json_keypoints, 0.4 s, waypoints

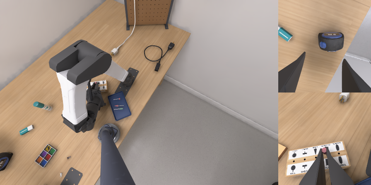R 184 -191 70, 44 -68 -58, -83 -55 2, 9. L 398 295 113, 0 1 -100, 1 100 1, 75. Camera -136 -51 619, 15 -33 -93, -91 -42 0
{"right": {"points": [130.5, -108.5, 139.9, 195.6, -182.8, 70.1, 171.7, -198.7, 70.7]}, "left": {"points": [398.2, 293.9, 233.3, 398.5, 342.3, 113.7, 397.8, 247.3, 112.9]}}

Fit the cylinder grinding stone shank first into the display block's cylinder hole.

{"right": {"points": [130.5, -110.5, 132.6, 194.1, -184.5, 61.7, 173.4, -198.3, 61.8]}, "left": {"points": [398.2, 293.7, 233.2, 398.5, 342.1, 113.6, 397.7, 247.1, 112.8]}}
